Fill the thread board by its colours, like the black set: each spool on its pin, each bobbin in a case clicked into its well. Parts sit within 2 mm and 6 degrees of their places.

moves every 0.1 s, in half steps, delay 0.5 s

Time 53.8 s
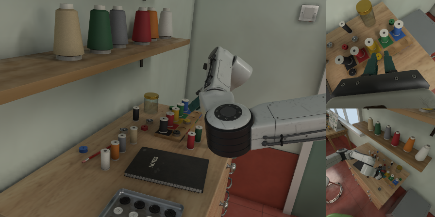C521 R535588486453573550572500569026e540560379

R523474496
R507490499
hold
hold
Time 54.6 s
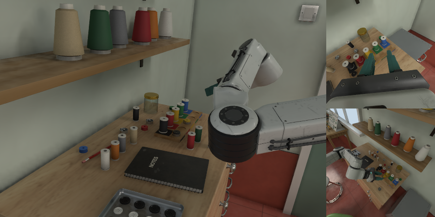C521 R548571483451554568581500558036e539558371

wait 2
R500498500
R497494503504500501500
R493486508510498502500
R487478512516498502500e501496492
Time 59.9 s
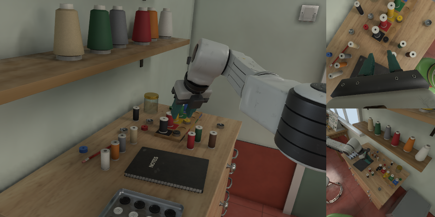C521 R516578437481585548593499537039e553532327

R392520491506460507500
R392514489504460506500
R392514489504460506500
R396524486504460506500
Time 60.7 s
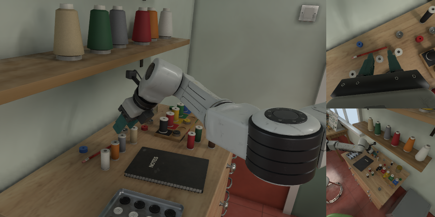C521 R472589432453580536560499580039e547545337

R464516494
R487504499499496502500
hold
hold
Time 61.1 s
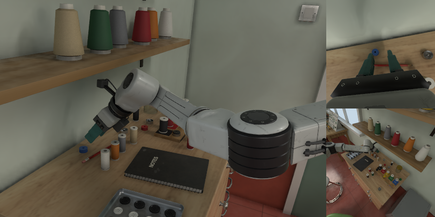C521 R452597428442578523537500593039e543551349

hold
hold
R498510499
R496520499
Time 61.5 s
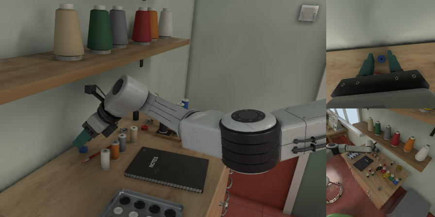C521 R445600427439577519530500595039e541553355

R496520500
R497514501
hold
hold
hold
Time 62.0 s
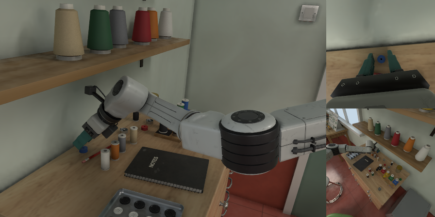C521 R445601427439577519530500595039e542553355

hold
hold
hold
hold
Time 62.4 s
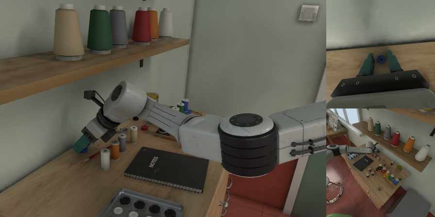C521 R445604427439577519530500595039e542555356

hold
R501498498502500501481
hold
hold
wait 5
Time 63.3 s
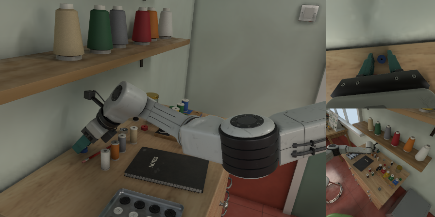C521 R445604426439576520530499595037e542555355

R512488509
R532470522
R553456539500504500500
R566454555498510499500
R571462570498514499500
R569474581500514500500e493486517
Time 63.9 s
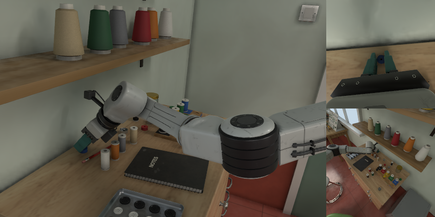C521 R445604427439576520530499595024e542555355

R562492587500514500500e489492532
R557510590501514498500
R551524583501512498500
R542526568500508500500
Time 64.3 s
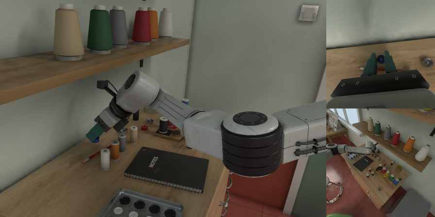C521 R454596434439576522533500594024e542553353

R527520545
R511510520500502500500
hold
hold
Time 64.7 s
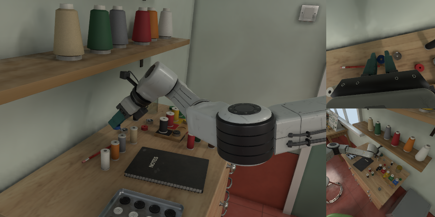C521 R467594451442577527543500590024e540552359

hold
R490504503
R481508505
R483510506
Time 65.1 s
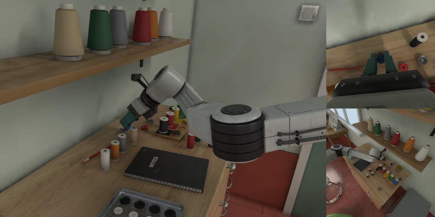C521 R473598462443577530546500589024e540555365

R492508503
R497510501
R500510500
R500508500
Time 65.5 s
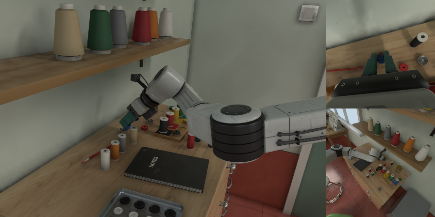C521 R473599462443577530546500589024e539555366

hold
hold
hold
R500498500500500500512
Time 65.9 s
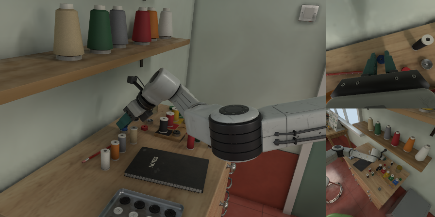C521 R470601462443577530546500589024e539556367

hold
hold
hold
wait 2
R503504499
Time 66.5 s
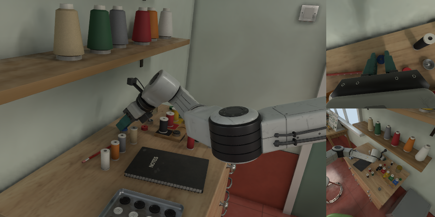C521 R470602462443577530546500589024e540556368

R503512499
R503514499
R503508499
hold
hold
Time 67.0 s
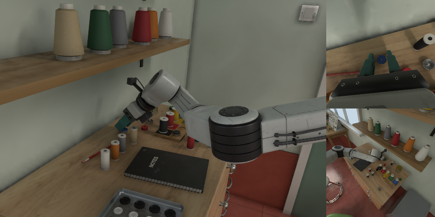C521 R470602462443577530546500589036e540556368

hold
R500498500500500500488
hold
hold
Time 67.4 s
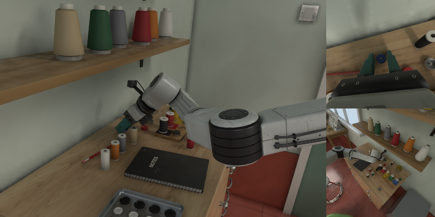C521 R471604462443577530546500589036e540558367

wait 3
R510486506
R526462517500502500500
R547442532500506500500
R566438544500510500500e492466510
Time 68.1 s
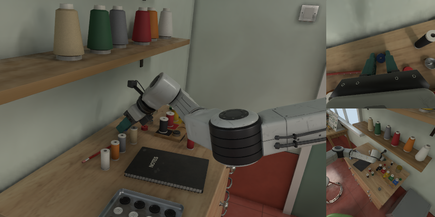C521 R471604462443577530546500589028e540558367

R580446554500514500500e493466512
R586460558500516500500
R592474561500516500500
R595482564500516500500
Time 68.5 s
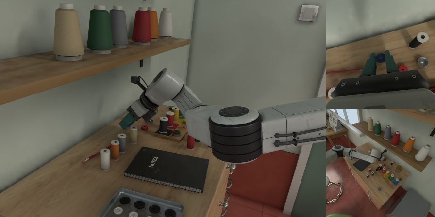C521 R474599464443577530547500588028e540556367

R596482562500516500500
R596482562501518498500
R596484560501518498500e497488544
R597490558500516500500e498488547
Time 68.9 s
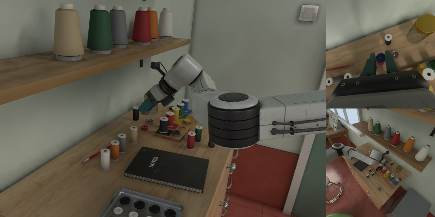C521 R491589476446576536556500583028e538550370

R595500558500516500500
R591512558500516500500
R579530560500516500500
R565548563500516500500
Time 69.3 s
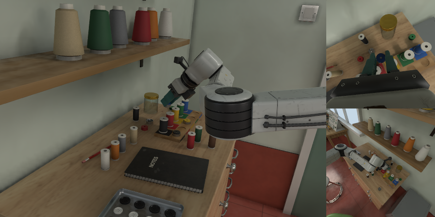C521 R511586489451577542565500576028e538550378

R548558558500512500500
R534556548500508500500
R521540534500506500500
R511520515
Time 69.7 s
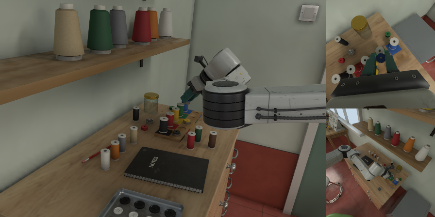C521 R530587501456576548574500568028e538549388

R503504503
hold
hold
R499504497
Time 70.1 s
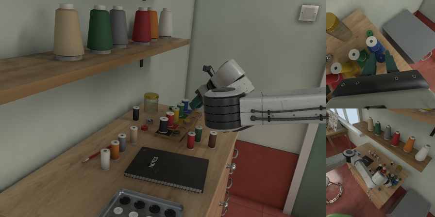C521 R539598512460577550579500562028e541556399

R498510495
R498512495
R501510498
R500506500
hold
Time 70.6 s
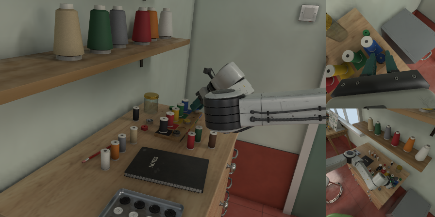C521 R540599513461577551579500561028e542557401

hold
R500504500500500500510
R500504500500500500506
hold
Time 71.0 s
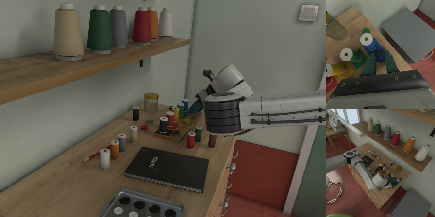C521 R540602512461577551579500561028e542559400

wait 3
R499490502
R496476505e496478505
R496472505
hold
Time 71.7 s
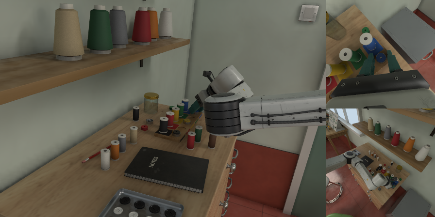C521 R540602512461577551579500561036e542559400

hold
hold
R499498502500500500480
hold
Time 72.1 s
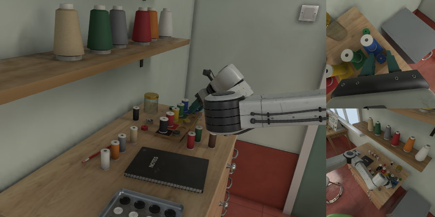C521 R539600513461577551579500561034e542557400

hold
hold
hold
hold
R501502498
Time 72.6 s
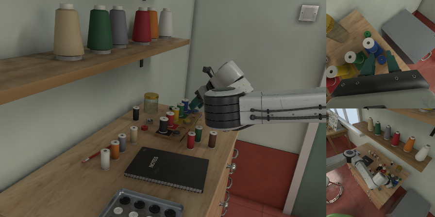C521 R539598513461577551579500561034e541556401

R501508498
R500510500
hold
hold
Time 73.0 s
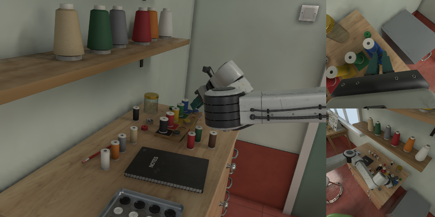C521 R539598513461577551579500561014e541556401

R500516500
R500528500
R500538500
R502548501
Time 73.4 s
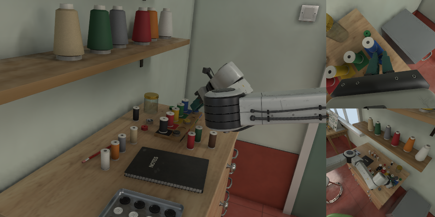C521 R539599513461577551579500561014e541556401

R500548500
R500544500
R500524500
R500506500
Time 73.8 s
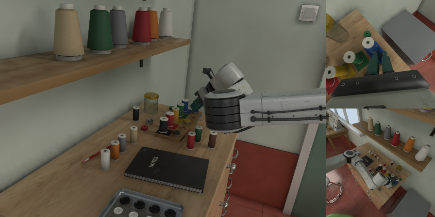C521 R539599513460576552579500561014e542557400

R502502501
hold
hold
R500502500
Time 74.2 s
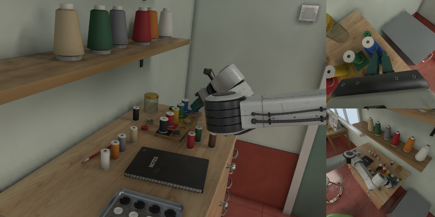C521 R539600513459574553579500561014e542558400

R497486492499500497525
R489458478e489468480
R473440461498504499500e482454458
R455442445496506499500e482454439
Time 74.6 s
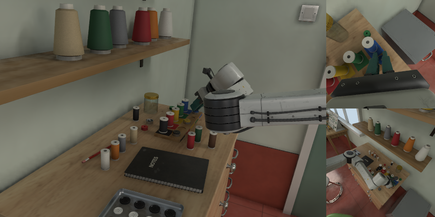C521 R539599513460576551579500561014e542557401

R437458436495508496500e484458427
R424474433493508495500e489466426
R411486432491508494500
R406494432491508494500
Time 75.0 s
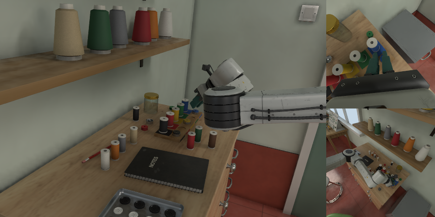C521 R537594510461577551579500561014e541555399

R405506436493510495500
R404520440493510495500
R406534443493508495500
R415548444493508497500
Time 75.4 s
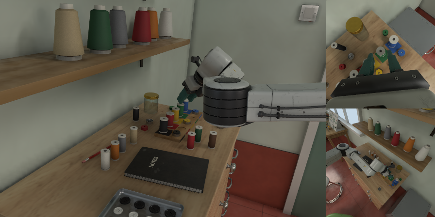C521 R524587497466580549583500556039e537546385

R429554450493508497500
R444550456494506498500
R463536470
hold
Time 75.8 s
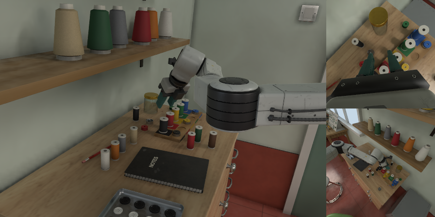C521 R504589484473584547586499551039e537543373

R497502497
hold
R500500500
hold
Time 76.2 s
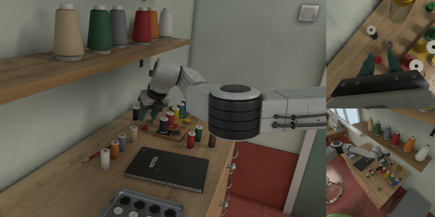C521 R490599474477586545589499546039e538546369

hold
hold
hold
hold
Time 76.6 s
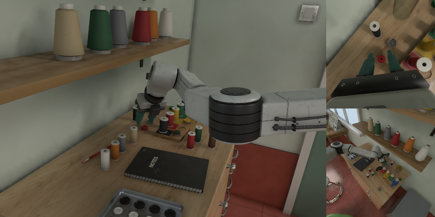C521 R489600473477586545589500546039e538547369

R500510500
R500520500
R500522500
R500514500
R500506500
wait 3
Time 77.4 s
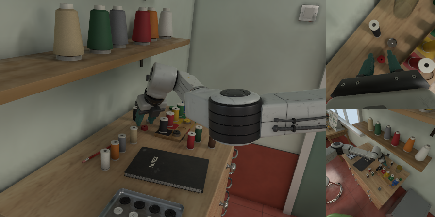C521 R489602473477586545589500546039e538548369

R502500501
R502500501498500499482
hold
hold
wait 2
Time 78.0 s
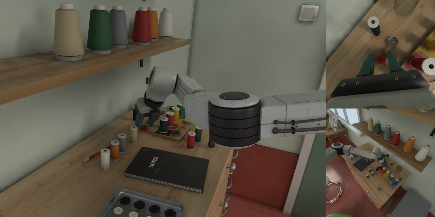C521 R489604473477586545589500546039e538549369

hold
hold
hold
R506490513500498500496
